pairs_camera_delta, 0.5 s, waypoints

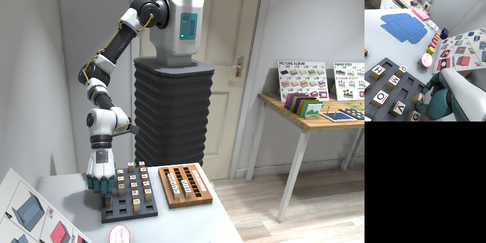R -223 218 787, -6 93 37, 26 37 -89, 11, tips 15 28 125, 15 65 126, 7 43 75, -10 40 66, -21 39 59. Base. Camera 578, 7 -91 -41

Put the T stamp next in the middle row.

position x=-2 y=+11 z=+6 rotation rx=+0.0 ry=+0.0 rz=+0.2 grip=-11 thumb thumb_x=+0 thumb_y=+9 thumb_z=-2 index index_x=+1 index_y=-10 index_z=-1 middle middle_x=+0 middle_y=+0 middle_z=-1 ring ring_x=+0 ring_y=+0 ring_z=-1 little little_x=+0 little_y=+0 little_z=-1 | base forward=+0 left=+0 turn_left=+0.0
